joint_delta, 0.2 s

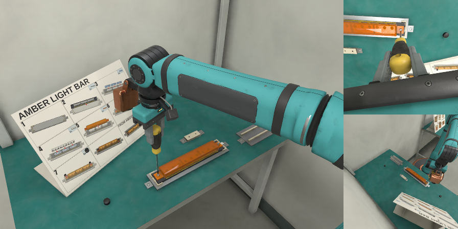R joints -13 -14 109 0 85 1, 500 98 203, 0 0 -100, -20 98 0, 31. Camera 26 399 732, 62 -47 -63, -61 -79 -1

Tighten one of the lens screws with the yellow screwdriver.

R499500500500500166490
